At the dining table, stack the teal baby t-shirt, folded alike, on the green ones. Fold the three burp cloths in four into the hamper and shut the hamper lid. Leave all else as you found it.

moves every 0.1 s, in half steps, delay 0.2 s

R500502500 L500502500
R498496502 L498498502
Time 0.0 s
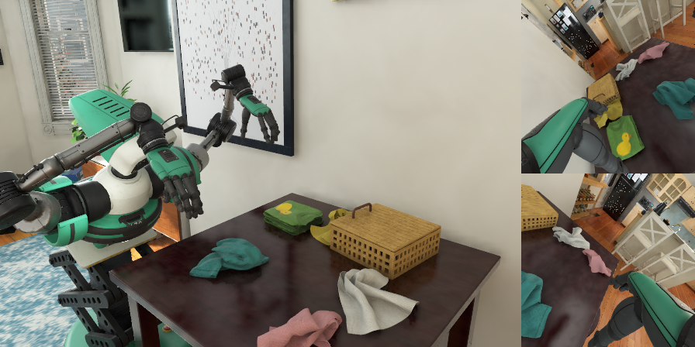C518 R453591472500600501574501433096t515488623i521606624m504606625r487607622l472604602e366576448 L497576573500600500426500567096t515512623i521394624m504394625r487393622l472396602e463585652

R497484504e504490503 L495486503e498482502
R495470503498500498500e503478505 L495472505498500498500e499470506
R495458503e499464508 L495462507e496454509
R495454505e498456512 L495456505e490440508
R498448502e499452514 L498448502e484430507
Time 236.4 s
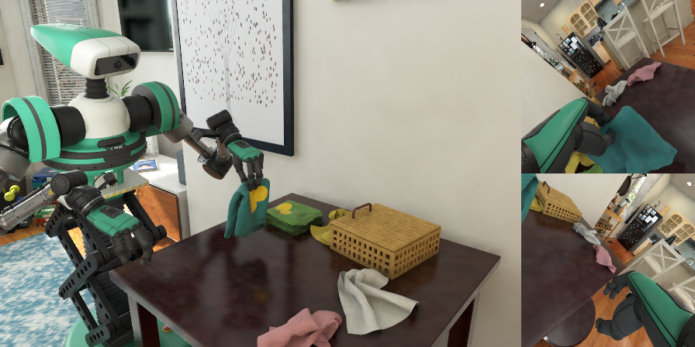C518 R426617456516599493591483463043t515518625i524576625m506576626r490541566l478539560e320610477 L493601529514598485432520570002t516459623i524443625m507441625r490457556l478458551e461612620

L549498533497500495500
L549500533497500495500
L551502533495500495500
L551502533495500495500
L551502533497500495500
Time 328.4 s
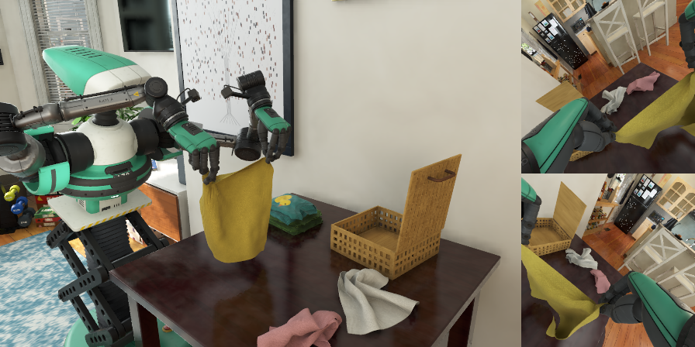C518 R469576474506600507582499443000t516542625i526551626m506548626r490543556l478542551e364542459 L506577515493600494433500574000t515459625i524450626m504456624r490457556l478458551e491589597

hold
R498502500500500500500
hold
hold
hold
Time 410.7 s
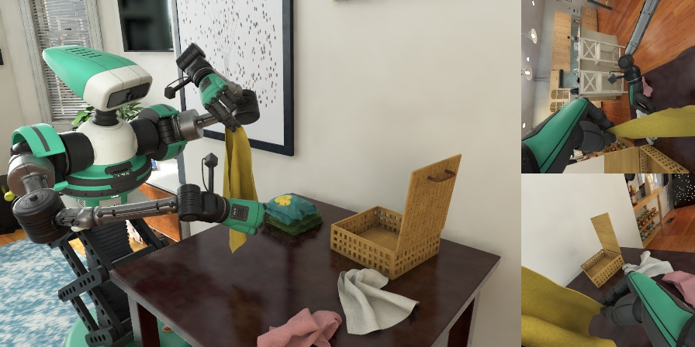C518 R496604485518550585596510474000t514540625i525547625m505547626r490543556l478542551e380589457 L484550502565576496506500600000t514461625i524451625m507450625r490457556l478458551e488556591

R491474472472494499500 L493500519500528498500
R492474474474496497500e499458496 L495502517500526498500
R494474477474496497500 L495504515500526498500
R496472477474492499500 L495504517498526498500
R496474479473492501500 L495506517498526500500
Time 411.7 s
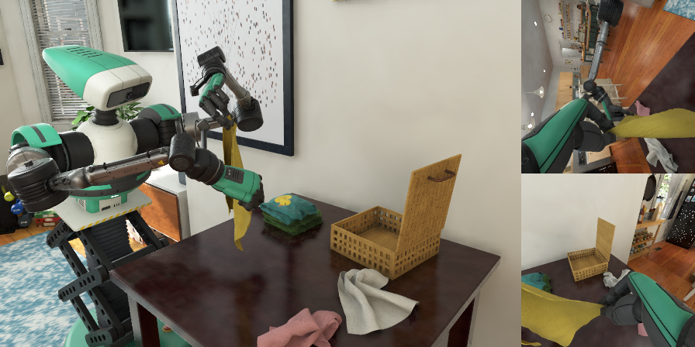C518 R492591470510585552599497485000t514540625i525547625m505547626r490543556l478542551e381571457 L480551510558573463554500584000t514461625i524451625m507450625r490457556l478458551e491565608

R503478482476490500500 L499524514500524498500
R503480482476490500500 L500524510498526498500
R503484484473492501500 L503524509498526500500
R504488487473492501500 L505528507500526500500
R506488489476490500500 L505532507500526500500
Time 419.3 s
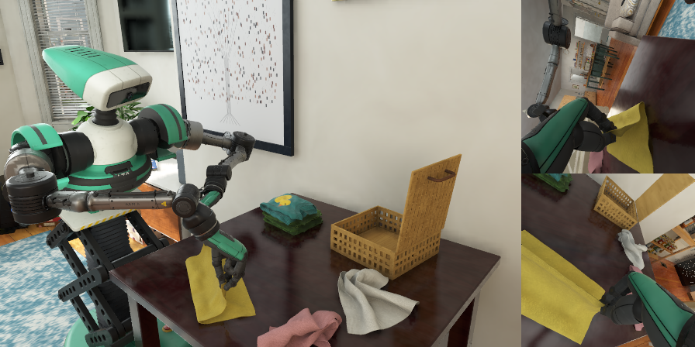C518 R477632452485598490596517523000t514541625i525548625m505548626r490543556l478542551e379578456 L462633507530579446570520569000t514461625i524452625m507450625r490457556l478458551e482599631

R520526504497500506500 L519524507498488510500
R519526505497500506500 L517524507499488508500
R517526505497500506500 L517524505499488508500
R516526503497500506500 L515524505499488508500
R514522501497500504500 L513522504499490508500
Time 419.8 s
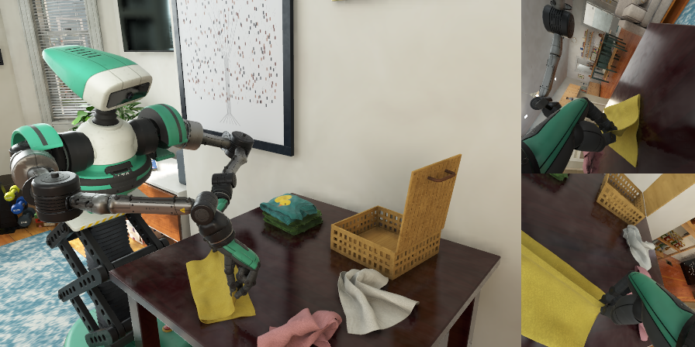C518 R483639454479597488595523523000t514541625i525548625m505548626r490543556l478542551e388580462 L467639509530580448560527576000t514461625i524451625m507450625r490457556l478458551e480600634

R510518502497500504500 L509518504499492506500
R506514501 L508512503499494504500
hold
hold
R500500498
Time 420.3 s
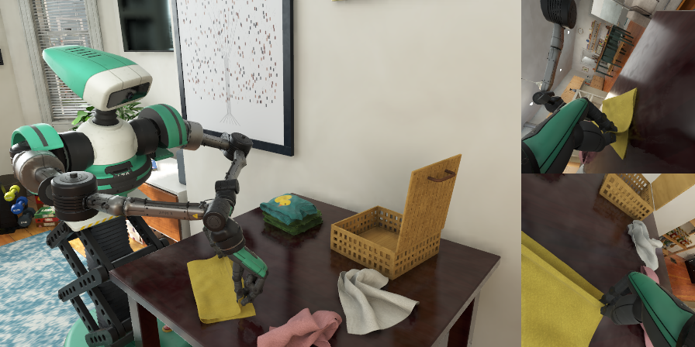C518 R486645455475596486593528522000t514541625i525548625m505548626r490543556l478542551e394583467 L471645509529581450551531580000t514461625i524451625m507450625r490457556l478458551e479602635

hold
hold
R502500498t503518493i496492497m500492495l500500501 L500502502t503479492i497509496m499507496
R504500499t502507496i499502500m501502497r500499503 L501502504t502491496i500500499m499499499r500501503l500500502
R504502501t501491499i499514501m501515499r500499504l501498505 L503502507t501507498i501487501m499487500r500502508l501503504
R504502501t500483500i500520501m500520500r500498508l501498507 L503500507t501514499i500485500m500482501r500501506l501502506
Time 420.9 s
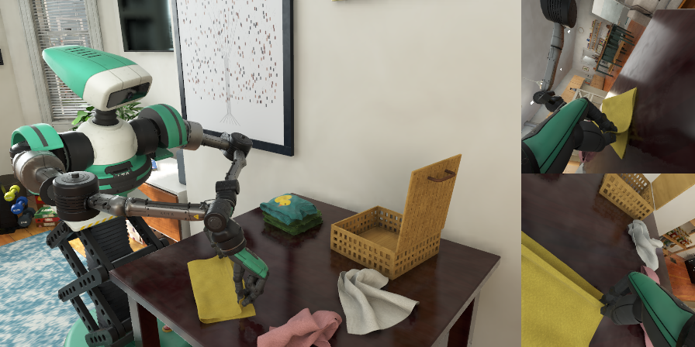C518 R487645455475596486593528522000t515541625i525549625m506548626r490543556l478542551e395583468 L472645510529581450551531580000t514461625i523451625m507449625r490457556l478458551e479602635

R504502501t499481500i499517499m499520501r500499504l501498506 L501500506t500516500i500482500m500482501r500501503l500501504
R504502503t499489500m499510500l500499504 L501500504t500510500i500488499m500492500r500500502l500500502
R504502501t500497500i499503499m500502500r500500502l500500502 L503502505t500503500m500498500r500500502l500500502
R506502501 L503502505r500500502
R506502503 L503502505r500500502l500500502
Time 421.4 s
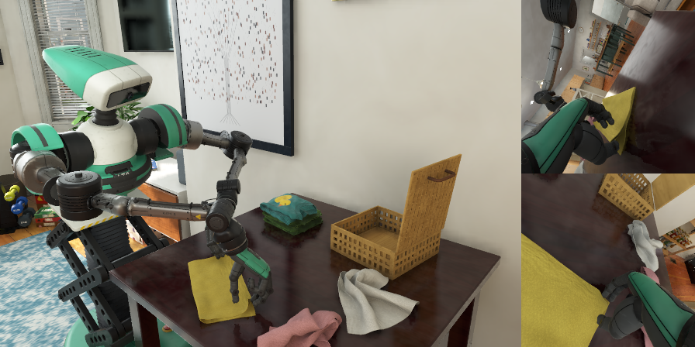C518 R488645455475596486593528522032t515524624i524570626m506571625r490541563l479539559e396583469 L472645511529581450551531580030t515476624i524431625m506430625r490459563l478460557e478600636

R504502503r500500502 L503502505
R504502501 L503502505
R504502501r500499501 L501502504
L502502502
hold
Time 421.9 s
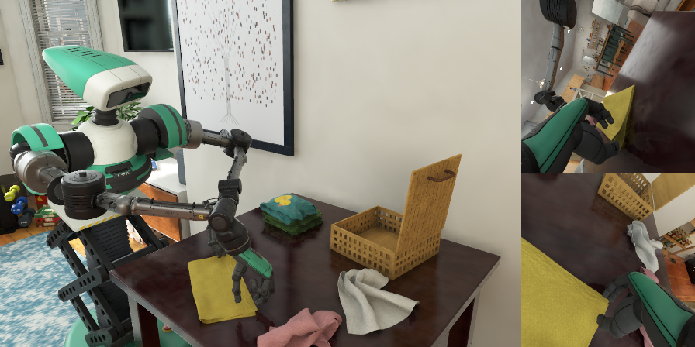C518 R489645455475596486594528522030t515524624i523570625m506569625r490541566l478539559e398583471 L473645513529582450551531580030t515476624i524430625m506430625r490459565l478460559e478599637

hold
R500502500
R500500500t500497500i500503500m500503500 L500500500t500503500i500497500m500497500
R502490500501500496500t500495500i500505500m500505500 L502490502502498500500t500505500i500495500m500495500
R504476501501502494500 L507478505504494503500
R502464500502504490500e480476476 L513468506505492505500
R498460502502508488500e469472468 L517462507507490507500
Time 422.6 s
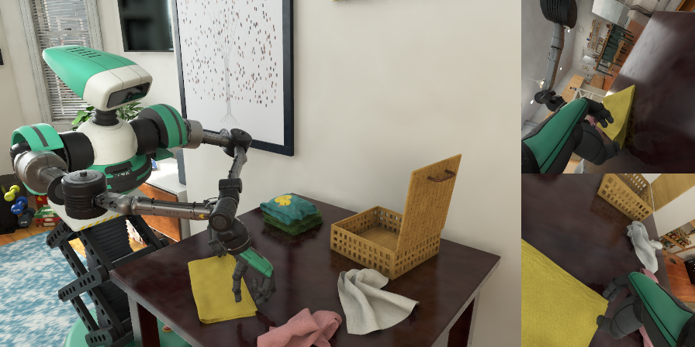C518 R490644455476596486594527522035t515522624i523572625m506572625r490540566l478539559e398583471 L474644513529582451550531581035t515478624i524428625m506428625r490459565l478460559e478598638

R488460500504516489500 L523460506504484509500
R478462496504522489500 L532460502502478513500
R464464496504524489500 L539464497501476514500
R452466495506526487500 L546464494501476514500
R442470496506526487500 L548466490499474514500
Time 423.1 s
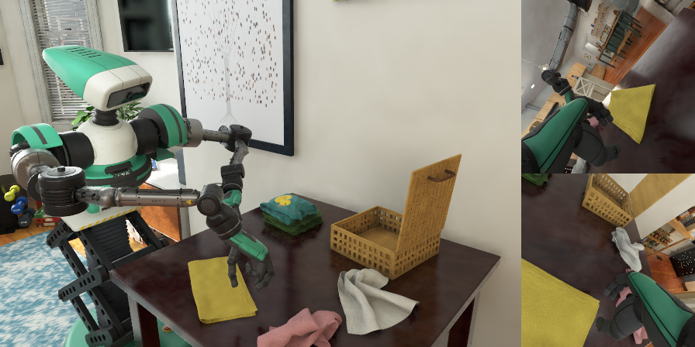C518 R488634455485598490598517512040t515519624i523574625m506574625r490540566l478539559e389577462 L480634515528586458536531588040t515481624i524426625m506425625r490459565l478460559e479594639

R438472497506524489500 L551470487499474514500
R435476499506524489500 L553474485501476514500
R437478501506526489500e423480476 L554476483501476514500
R441484502506526491500 L552480481499476514500
R447484503506524491500 L550484481496474511500
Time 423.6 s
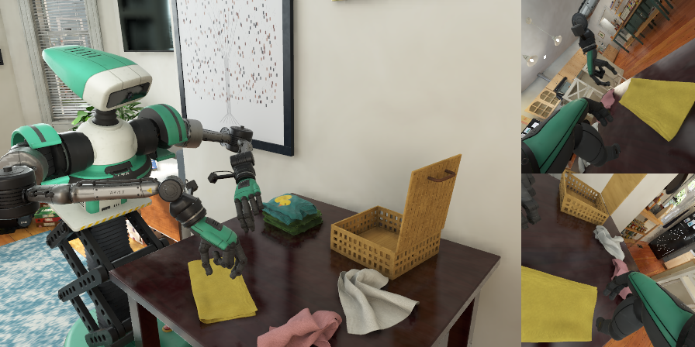C518 R473625454495600497599504488040t515519624i523574625m506574625r490540566l478539559e367573450 L493625512525590465510534594040t515481624i524426625m506425625r490459565l478460559e481595635

R448488505503526492500 L551486479494474509500
R450488505503528494500 L551486477492474509500
R452488506503528494500 L551488477492474509500e510508469
R454490508503528494500 L553490475492474509500
R454492510503526494500 L554492471492476509500
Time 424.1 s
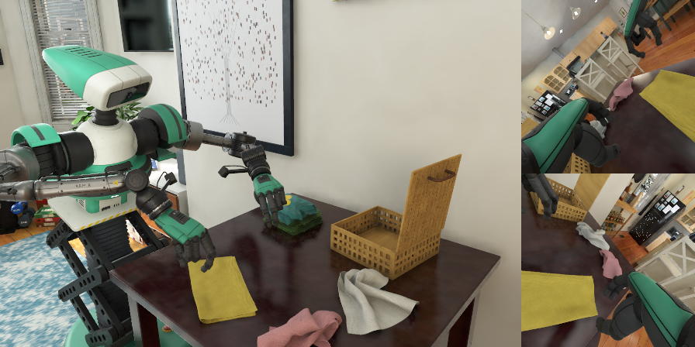C518 R460620455503600500594497466040t515519624i523574625m506574625r490540566l478539559e350571447 L506620507522592467486536592040t515481624i524426625m506425625r490459565l478460559e483599627

R454494510503526494500 L554494469491476506500
R458496509503526494500 L550494470491476506500
R462498509501522494500e473492503 L545496474493478507500
R470500509501518496500 L536498478495484505500
R479502506502514498500 L528502483497488504500
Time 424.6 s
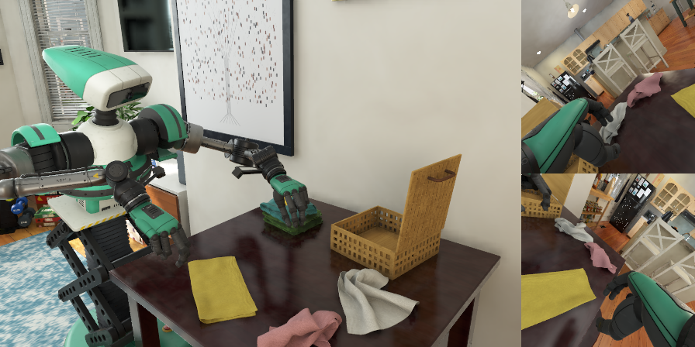C518 R447617457510600501582493443040t515519624i523574625m506574625r490540566l478539559e338571447 L521617499522591465462541583040t515481624i524426625m506425625r490459565l478460559e485603617

R489502504 L516500491498492502500
hold
hold
hold
L500504500t500503500i500498500m500498500
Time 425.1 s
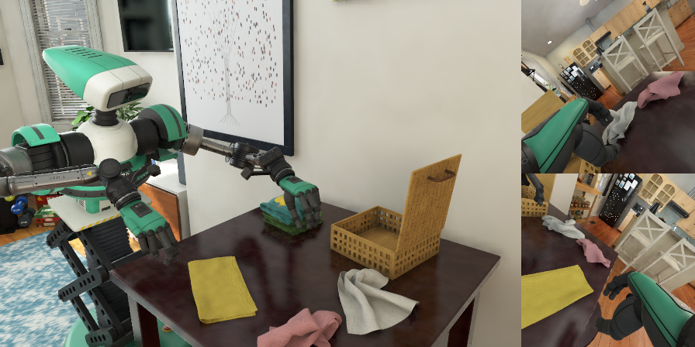C518 R442617458513599501574491433040t515519624i523574625m506574625r490540566l478539559e335571447 L528616495523591465451542576040t515481624i524426625m506425625r490459565l478460559e486604611

L503504496i500497500m500497500
L505504493500498500500
L508504491502496500500
L508504491502496500500
L507504493
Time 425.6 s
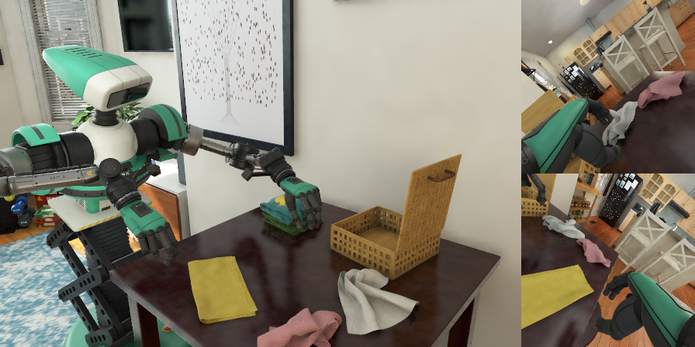C518 R442617458512599501574491433040t515519624i523574625m506574625r490540566l478539559e335571447 L529617494523591465450542576045t515483624i524423625m506423625r490459565l478460559e486605610

L507504493502496502500
L505504493
L506504491500496500500
L508506491500496500500
L507504493502498500500
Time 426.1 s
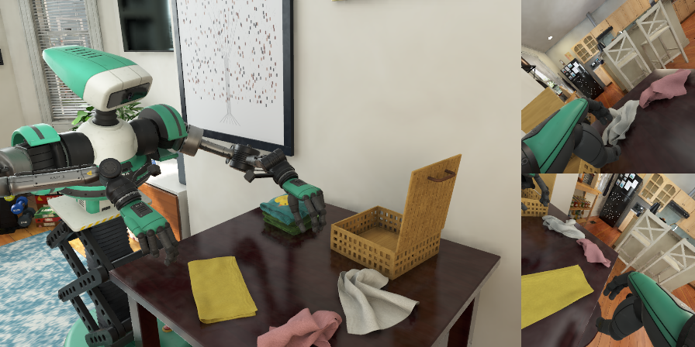C518 R442617458512599501574491433040t515519624i523574625m506574625r490540566l478539559e335571447 L531617492523592467447540575046t515483624i524423625m506422625r490459565l478460559e486605606

L507504493502498500500
L507506493502496500500
L508506491502496502500
L508504491
L507506493500496500500
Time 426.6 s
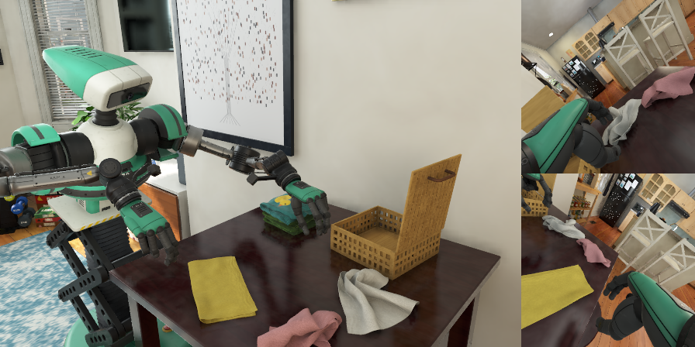C518 R442617458512599501574491433040t515519624i523574625m506574625r490540566l478539559e335571447 L533619489523592469445539574046t515483624i524423625m506422625r490459565l478460559e486605602

L505506493502496500500
L505506493502496502500
L507506493
L507506493500496500500
L508506491502496500500
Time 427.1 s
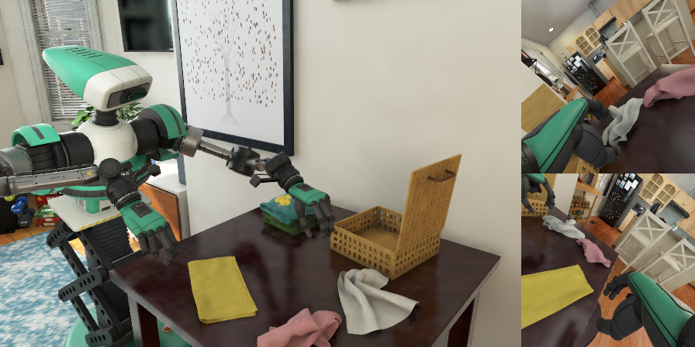C518 R442617458512599501574491433040t515519624i523574625m506574625r490540566l478539559e335571447 L535620488523593471442537572046t515483624i524423625m506422625r490459565l478460559e486605599

L506506491502496500500
L507506493502496500500
L505506493502496502500
L505508493
L505508493500496500500
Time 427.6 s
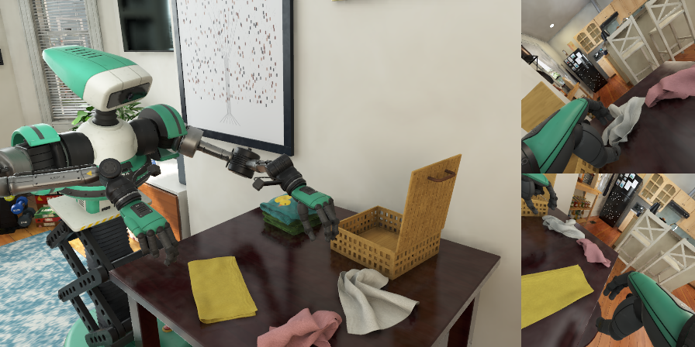C518 R442617458512599501574491433040t515519624i523574625m506574625r490540566l478539559e335571447 L537621485523593473439536571046t515483624i524423625m506422625r490459565l478460559e486605595

L507506493502496500500
L507506493502496500500
L507506493502496500500
L505508495502496502500
L505508493
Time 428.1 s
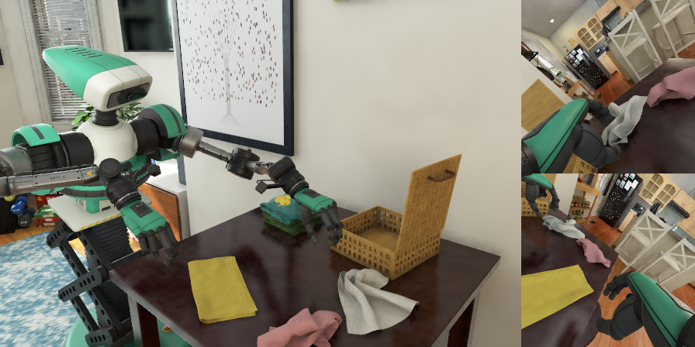C518 R442617458512599501574491433040t515519624i523574625m506574625r490540566l478539559e335571447 L539623483523594475436534569046t515483624i524423625m506422625r490459565l478460559e485605591

L507510493502496500500
L505508493502496500500
L505508495502496502500
L505508495500496502500
L507508495500496500500
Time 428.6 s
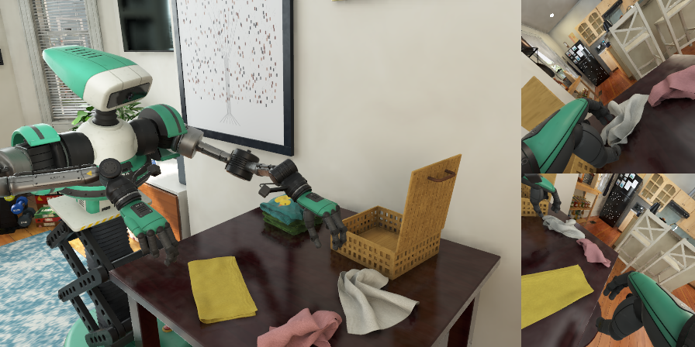C518 R442617458512599501574491433040t515519624i523574625m506574625r490540566l478539559e335571447 L541624481522595477433532567046t515483624i524423625m506422625r490459565l478460559e485605588

L505508493502496500500
L505508493502496502500
L505510495502494502500
L505510495502494500500
L505510493502496500500
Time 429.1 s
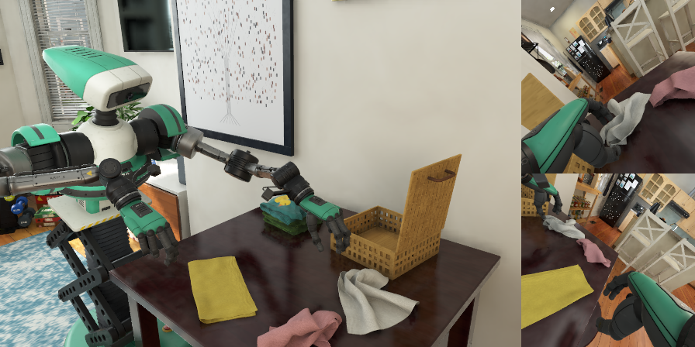C518 R442617458512599501574491433040t515519624i523574625m506574625r490540566l478539559e335571447 L542626480521595479430530565046t515483624i524423625m506422625r490459565l478460559e484604584

L505510495502496502500
L505510495502496502500
L505510495502496500500
L505510495502496500500
L505510497502494500500
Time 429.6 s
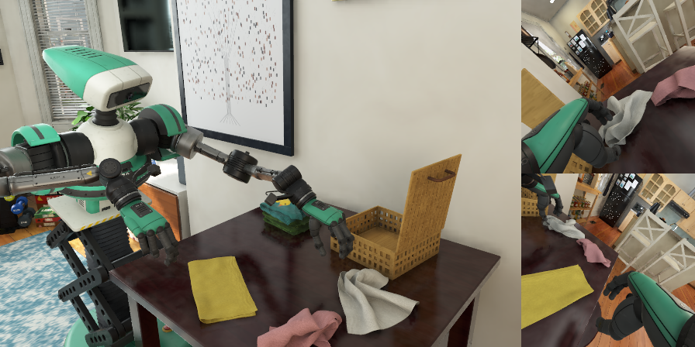C518 R442617458512599501574491433040t515519624i523574625m506574625r490540566l478539559e335571447 L544629478521596482427528562046t515483624i524423625m506422625r490459565l478460559e483604580

L503512494502494502500
L503512494502496502500
L505512497502496500500
L505510497502494500500
L503510496502496502500
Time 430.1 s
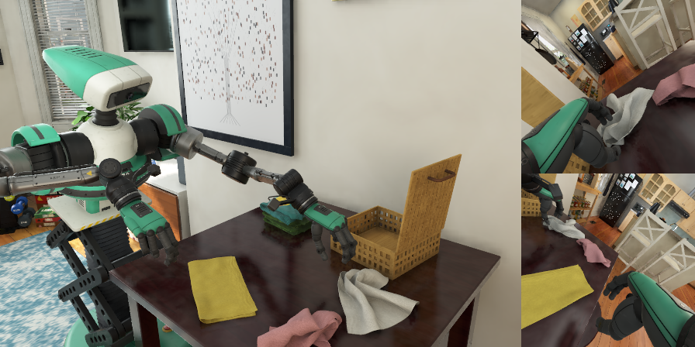C518 R442617458512599501574491433040t515519624i523574625m506574625r490540566l478539559e335571447 L545631477520597484424526559046t515483624i524423625m506422625r490459565l478460559e482603577

L503512496
L503512496500498502500
L502512498502498502500
L502512498502498502500
L503514496
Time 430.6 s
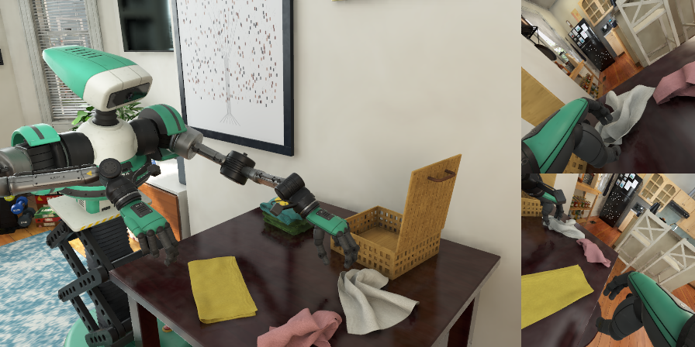C518 R442617458512599501574491433040t515519624i523574625m506574625r490540566l478539559e335571447 L546634476519597486421523557046t515483624i524423625m506422625r490459565l478460559e481603574

L503512496502498500500
L502512498
L502512498500498502500
L502514498500498502500
L502512498502498502500
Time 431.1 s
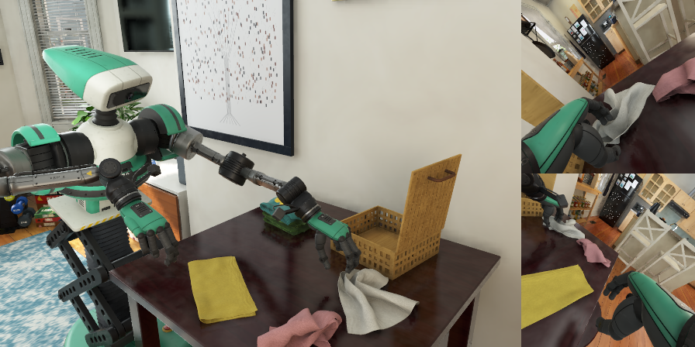C518 R442617458512599501574491433040t515519624i523574625m506574625r490540566l478539559e335571447 L547637476518598488420522556046t515483624i524423625m506422625r490459565l478460559e480603571

L500512498
L500512498
L502514498502498500500
L502514498
L502512498500498502500
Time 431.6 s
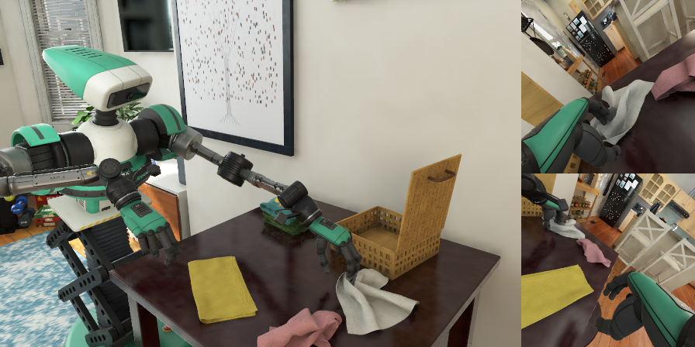C518 R442617458512599501574491433040t515519624i523574625m506574625r490540566l478539559e335571447 L547640475517598489419520556046t515483624i524423625m506422625r490459565l478460559e479603569

L502512500500498502500
L500512500
L500512498502500500500
L500512498502498502500
L502512498
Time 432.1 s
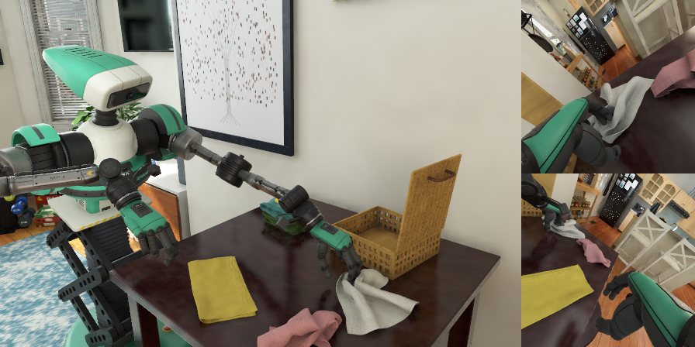C518 R442617458512599501574491433040t515519624i523574625m506574625r490540566l478539559e335571447 L548643475516598489418519554046t515483624i524423625m506423625r490459565l478460559e478603568

L502514500
L500512500502498500500
L500512500
R498502500 L500512498
L500510500500500502500
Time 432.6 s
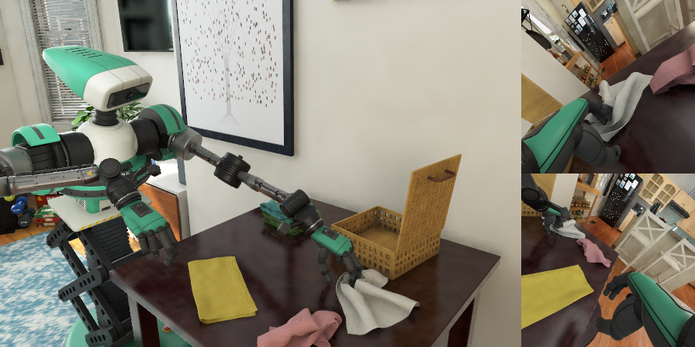C518 R442617458512599501574491433040t515519624i523574625m506574625r490540566l478539559e335571447 L548646475514599491417517553046t515483624i524423625m506423625r490459565l478460559e477602565

L500502500500500500500
hold
hold
hold
hold
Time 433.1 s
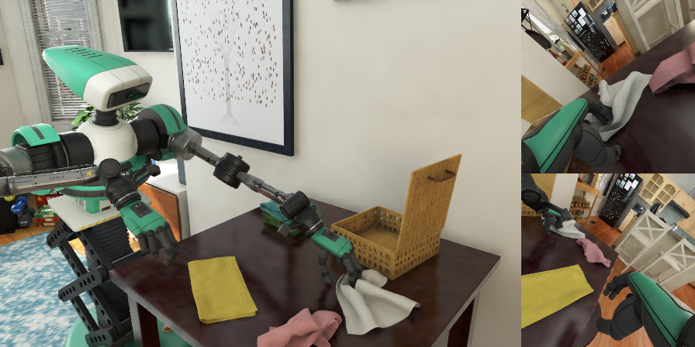C518 R441617458512599501574491433040t515519624i523574625m506574625r490540566l478539559e335571447 L548647474514599491417517553046t515483624i524423625m506423625r490459565l478460559e476602565

Lt500501500
Lt500499500m500501500
L500502500500500502500t500495500i500504500m500505500
hold
Lt500496500i500504500m500505500
Lt500496500i500504500m500505500
Li500504500m500505500
Lt500496500i500504500m500505500
Lt500496500i500504500m500505500
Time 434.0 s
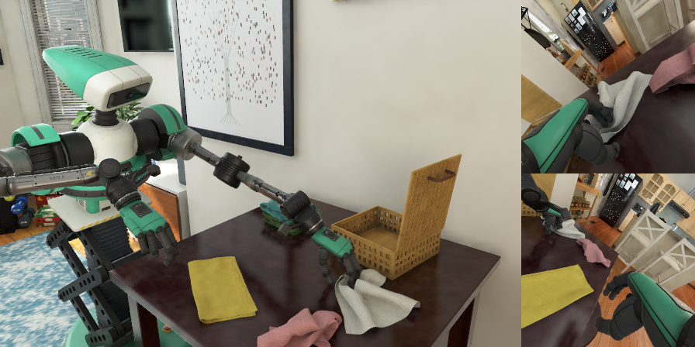C518 R442617458512599501574491433040t515519624i523574625m506574625r490540566l478539559e335571447 L548647474514599491417516553035t515478624i524427625m506429625r490459565l478460559e476602564

Lt500496500i500504500m500505500
Lt500496500i500504500m500505500
Lt500496500i500504500m500505500
Lt500496500i500504500m500505500
Lt500496500i500504500m500505500
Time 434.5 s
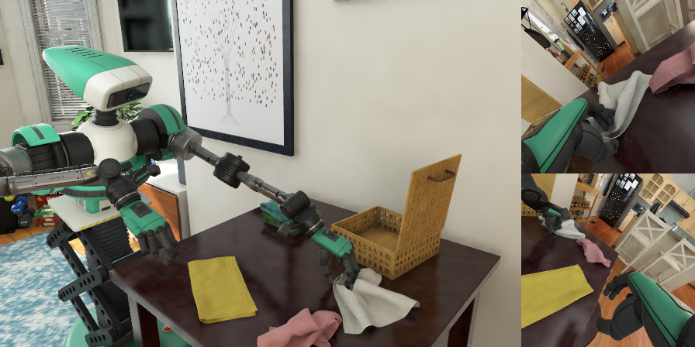C518 R442617458512599501574491433040t515519624i523574625m506574625r490540566l478539559e335571447 L548647474514599491417516553022t515472624i524434625m506437625r490459565l478460559e476602564

Lt500496500i500504500m500505500
Lt500496500i500504500m500506500
Lt500495500i500505500m500506500
Lt500495500i500505500m500506500
Lt499495500i500505500m500506499
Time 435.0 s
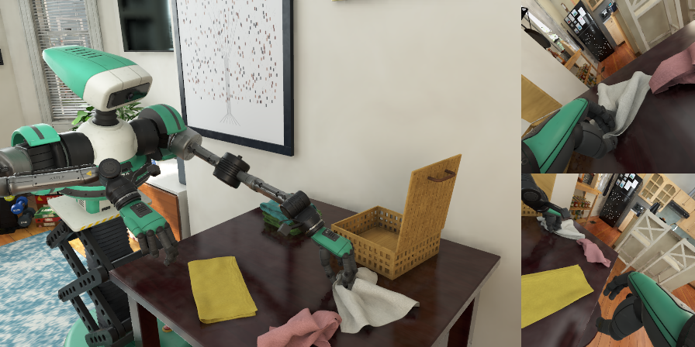C518 R442617458512599501574491433040t515519624i523574625m506574625r490540566l478539559e335571447 L548647474514599491417516553009t515466624i524440625m507445626r490459565l478460559e476602564

Lt499494500i499506500m500506499
Lt500492499i499506500
Lt500494499i500507499
Lt500496498i500507498
Lt500489497i499505498m499506497
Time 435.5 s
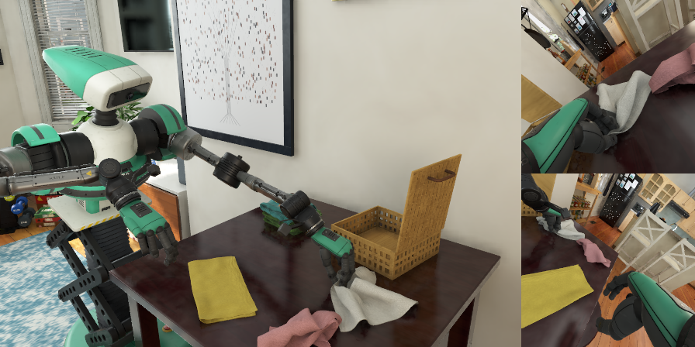C518 R441617458512599501574491433040t515519624i523574625m506574625r490540566l478539559e335571447 L548647474514599491417516553001t515464626i524446626m507450627r490459565l478460559e476602564

Lt501481494i497506497m498509495r500500498l501500498
Lt502475492i497508497m498511494r500500497
Lt502476491i497509496l501499497
Lr500500497
Lr500500497l500500498
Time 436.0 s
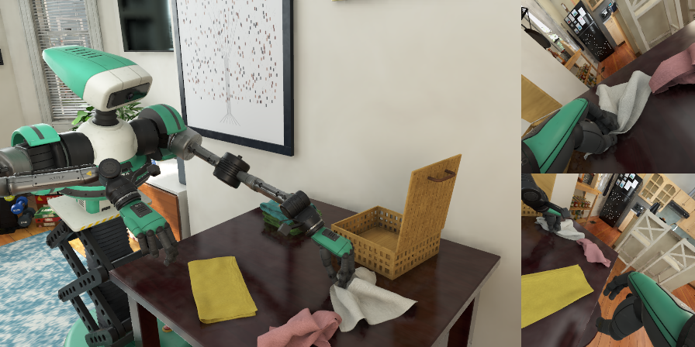C518 R441617458512599501574491433040t515519624i523574625m506574625r490540566l478539559e335571447 L548647474514599491417516553000t515464626i524448626m507450627r490459564l479460558e476602564

Ll500500498
Lr500500497l500500498
Ll500499498
Lr500499497l500499498
L499496504l500499498
L497484508l500499498
L492470511500502498500r499499499
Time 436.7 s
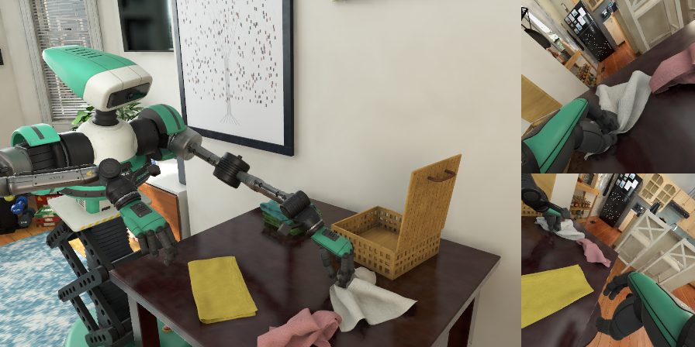C518 R441617458512599501574491433040t515519624i523574625m506574625r490540566l478539559e335571447 L548647475514599491417516553000t516464626i524448626m508450627r490459558l478459553e476602564

L489458514
L486452520498502500500r500499499
L484448522498504500500r500499499
L484444523500504500500
L483442525502504502500
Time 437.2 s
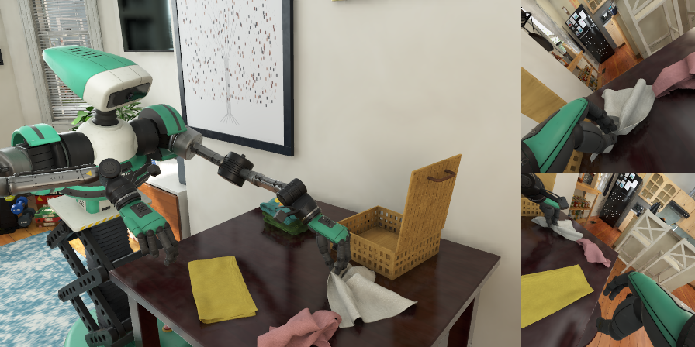C518 R442617458512599501574491433040t515519624i523574625m506574625r490540566l478539559e335571447 L546638478515598491418517554000t516463626i524448626m508450627r490458556l478458551e480603572

L481442525502504502500
L481442525
L481442527502504500500
L481442529502504502500e516478525
L479444529502504502500
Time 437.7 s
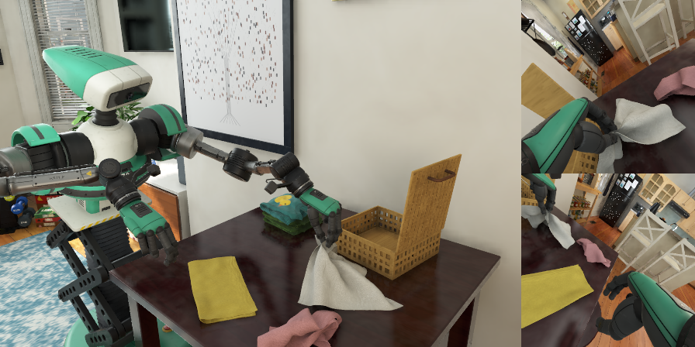C518 R442617458512599501574491433040t515519624i523574625m506574625r490540566l478539559e335571447 L541624484514599490419517557000t516463626i524448626m508450627r490457556l478458551e484602580

L478446531502504502500
L478446531
L478448533502504502500
L476452532
L474456534502504502500
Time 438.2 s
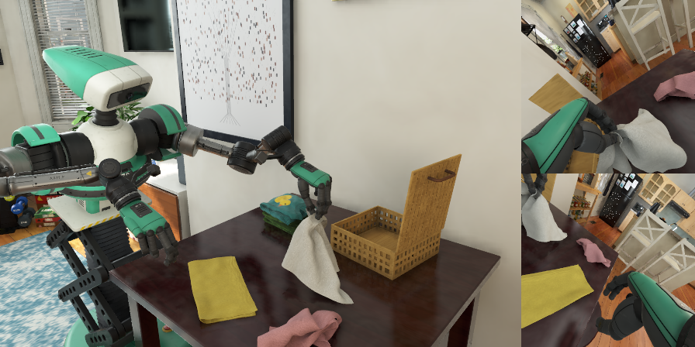C518 R442617458512599501574492433040t515519624i523574625m506574625r490540566l478539559e335571447 L536608492513599491421516560000t516463626i524448626m508450627r490457556l478458551e487598587

L474460534502504502500
L471466535502504502500
L469468537504504503500
L469470539505502505500
L467470539505502507500e507480519
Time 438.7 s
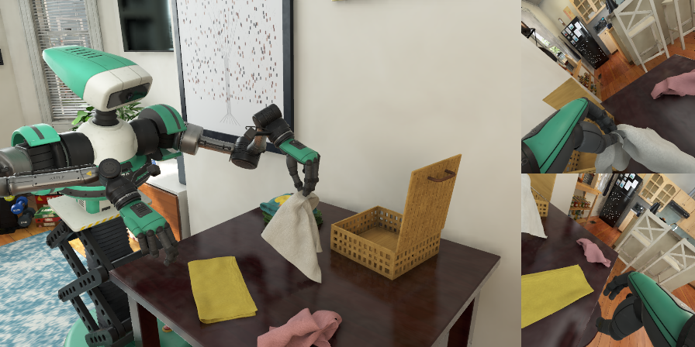C518 R442617458512599501574491433040t515519624i523574625m506574625r490540566l478539559e335571447 L528594502511599491423514563000t516463626i524448626m508450627r490457556l478458551e489595593

L464472540505502507500
L462474542505502505500
L462476544505502505500
L459478546505502505500
L459480548505504507500e504486525
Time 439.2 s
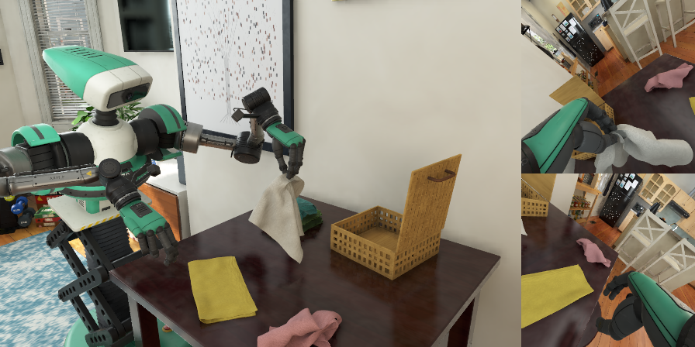C518 R442617458512599501574491433040t515519624i523574625m506574625r490540566l478539559e335571447 L518586513506600495424508565000t516463626i524448626m508450627r490457556l478458551e490592599

L459484546e504476535
L462488542503502505500e503470539
L467490537505502505500e502468535
L472494530e501470531
L483498517e500478522
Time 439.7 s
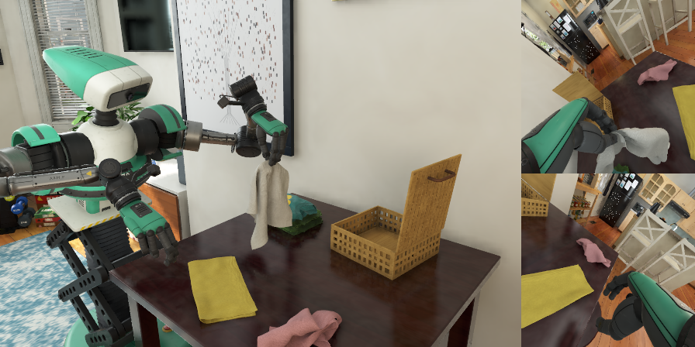C518 R442617458512599501574491433040t515519624i523574625m506574625r490540566l478539559e335571447 L507580525502600498425503567000t516463626i524448626m508450627r490457556l478458551e491588608

hold
hold
L500502500
hold
L500500502500500502500
